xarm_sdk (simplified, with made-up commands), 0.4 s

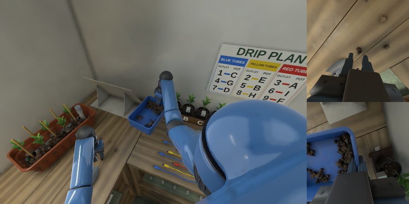R 600 -501 162, 16 9 -98, 35 -94 -3, 8. L 561 -22 54, 0 1 -100, -41 -91 -1, 28. Base. Camera 96 -52 804, 57 -45 -68, -62 -78 0
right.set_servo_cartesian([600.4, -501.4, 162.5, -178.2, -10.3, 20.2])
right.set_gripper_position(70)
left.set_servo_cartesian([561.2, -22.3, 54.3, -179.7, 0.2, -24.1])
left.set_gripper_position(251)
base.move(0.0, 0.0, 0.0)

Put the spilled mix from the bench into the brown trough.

right.set_servo_cartesian([600.0, -501.1, 163.7, -177.7, -10.3, 20.1])
right.set_gripper_position(0)
left.set_servo_cartesian([564.7, -26.0, 47.7, -180.1, 0.4, -14.4])
base.move(0.0, -0.1, 0.0)
